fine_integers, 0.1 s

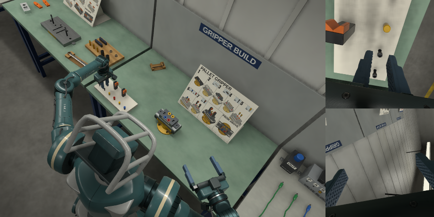R 216 -277 423, 67 74 -7, -73 67 8, 110. L 580 428 76, -1 1 -100, -95 32 1, 24. Base. Camera -185 -212 1253, 55 17 -82, 44 -89 11
21625,-27714,42317,-6219,15679,6920,11000,58002,42835,7596,-18373,25474,165,2371,0,0,0

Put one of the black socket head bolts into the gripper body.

21631,-27700,42319,-6221,15680,6919,11000,57991,43355,5896,-18504,25419,36,2371,10,3,-1
